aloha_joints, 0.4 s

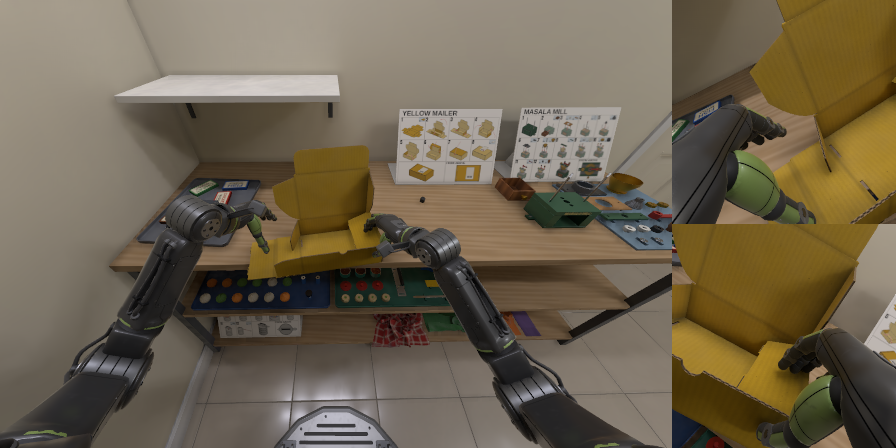R joints 24 22 -23 112 27 -63 22, 540 -100 71, 29 31 -90, 90 22 37, 64, tips 15 6 124, 21 82 125, 4 87 125, -11 95 120, -28 81 109. L joints 32 30 -18 117 32 -86 39, 523 181 121, 16 -27 -95, -99 -3 -16, 90, tips 15 5 125, 21 -97 127, 4 -103 125, -13 -103 122, -27 -99 105. Torso joints 368. Base. Head 0 43. Camera 101 3 542, 73 0 -68, 0 -100 0
[0.564, 0.529, -0.321, 2.043, 0.563, -1.505, 0.676, 0.94, 0.015, 0.005, 0.125, 0.021, -0.097, 0.127, 0.004, -0.103, 0.125, -0.013, -0.103, 0.122, -0.027, -0.099, 0.105, 0.414, 0.390, -0.394, 1.956, 0.464, -1.102, 0.388, 0.66, 0.015, 0.006, 0.124, 0.021, 0.082, 0.125, 0.004, 0.087, 0.125, -0.011, 0.095, 0.120, -0.028, 0.081, 0.109, 0.368, 0.000, 0.000, 0.000, 0.001, 0.751]

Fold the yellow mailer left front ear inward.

[0.562, 0.465, -0.551, 2.073, 0.286, -1.692, 0.836, 0.88, 0.015, 0.003, 0.125, 0.021, -0.101, 0.125, 0.004, -0.096, 0.125, -0.013, -0.098, 0.122, -0.027, -0.097, 0.105, 0.419, 0.391, -0.398, 1.923, 0.486, -1.128, 0.389, 0.63, 0.016, 0.009, 0.124, 0.021, 0.081, 0.125, 0.004, 0.086, 0.125, -0.012, 0.079, 0.121, -0.028, 0.081, 0.109, 0.367, 0.000, 0.000, 0.000, 0.001, 0.751]
